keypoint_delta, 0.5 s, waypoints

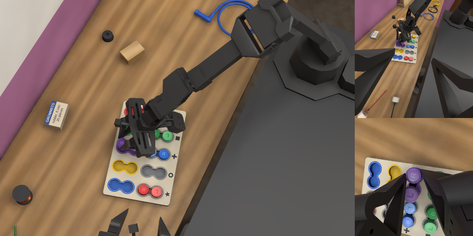R -90 1437 516, -46 88 -10, -22 -1 98, 26. L -30 1189 259, 13 58 80, 97 9 -22, 66. Camera 2234, 3 93 38, 100 -3 0

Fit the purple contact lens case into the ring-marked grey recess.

R540498469485493507491494488 L500500500
